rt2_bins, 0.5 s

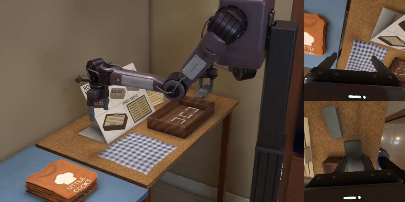R 310 -481 114, -1 0 -100, -100 8 1, 48. L 599 212 220, 0 0 -100, 0 -100 0, 110. Base. Camera -228 1627 1002, 35 -84 -41, -93 -38 0

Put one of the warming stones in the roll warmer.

0 161 208 128 127 127 113 167 128 128 128 128 128 128 0 128 128 128
